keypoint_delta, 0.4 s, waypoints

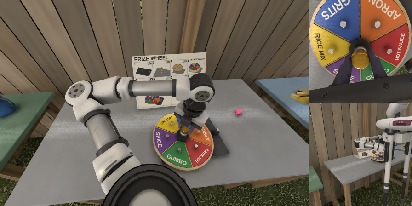R 131 435 256, 0 100 0, 78 0 -62, 36. Base. Camera 548, 0 73 68, 100 0 0

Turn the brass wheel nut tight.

R500500500525500529475500469 B500500500
